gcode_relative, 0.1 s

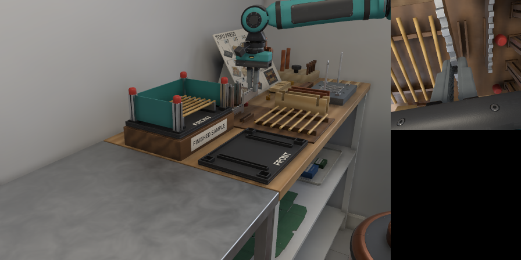R 609 314 124, 0 0 -100, 95 30 0, 8. Base. Camera -117 1295 439, 67 -65 -36, -70 -71 -1

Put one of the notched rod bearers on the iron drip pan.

G91 G1 X-8.2 Y6.0 Z-0.6 A-0.1 B-0.1 C2.3 S0.2
